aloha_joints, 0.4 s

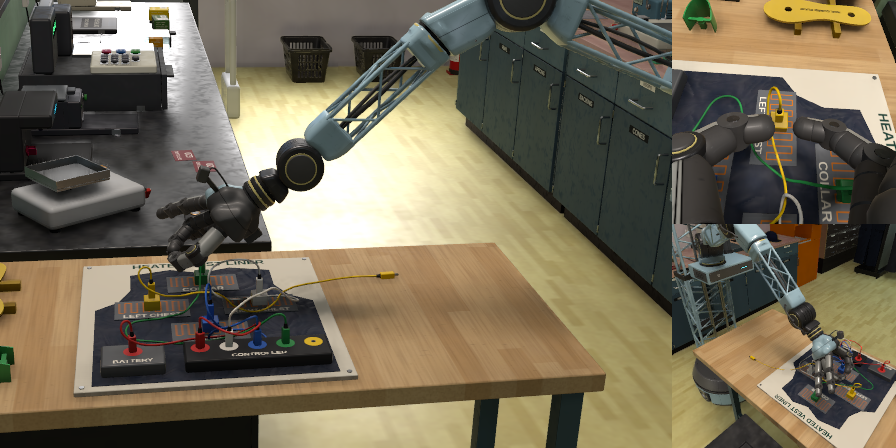R joints 18 63 13 73 -7 -8 80, 1089 -159 967, 80 -3 -59, -2 -100 3, 16, tips 0 -21 157, 30 124 157, 0 19 160, -30 130 151. Torso joints 591. Base. Camera 1180 1562 1701, -20 -91 -36, -98 20 4
[0.317, 1.099, 0.230, 1.267, -0.124, -0.131, 1.394, 0.11, 0.000, -0.021, 0.157, 0.030, 0.124, 0.157, 0.000, 0.019, 0.160, -0.030, 0.130, 0.151, 0.591, 0.000, 0.000, 0.000]

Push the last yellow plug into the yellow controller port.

[0.330, 0.871, 0.199, 1.384, -0.114, 0.213, 1.397, 0.10, 0.000, -0.021, 0.158, 0.030, 0.125, 0.157, 0.000, 0.018, 0.160, -0.030, 0.126, 0.156, 0.591, 0.000, 0.000, 0.000]
